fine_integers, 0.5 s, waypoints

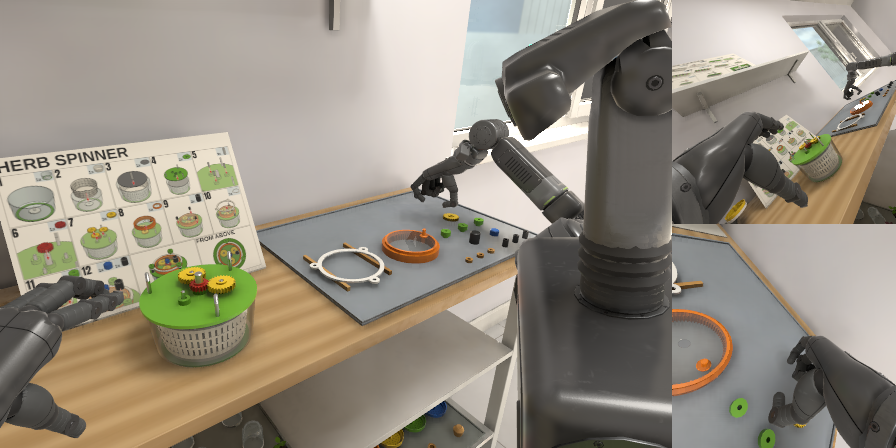R 291 -676 67, 0 1 -100, 96 -28 0, 30, tips 16 16 107, 16 78 107, 6 44 74, -10 40 66, -21 39 60. L 502 156 181, 15 -75 -64, -12 63 -76, 96, tips 15 12 123, 21 -106 124, 4 -106 125, -13 -107 122, -28 -104 102. Base. Camera 182 385 467, 30 -86 -40, -94 -34 2
29140,-67631,6672,-25143,-18784,-100,2997,1604,1596,10689,1635,7822,10717,648,4364,7436,-977,3993,6607,-2100,3914,5977,50230,15620,18135,-2586,27633,-12843,9600,1506,1200,12308,2109,-10566,12423,399,-10620,12530,-1253,-10690,12154,-2814,-10438,10222,0,0,0

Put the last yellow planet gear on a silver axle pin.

24695,-76708,3720,-26272,-17218,-50,2999,1598,1625,10658,1683,7745,10733,649,4373,7408,-982,3984,6605,-2110,3920,5920,50214,15615,18164,-2585,27629,-12845,9600,1506,1200,12309,2109,-10565,12424,399,-10619,12530,-1253,-10690,12154,-2814,-10437,10222,7,5,2
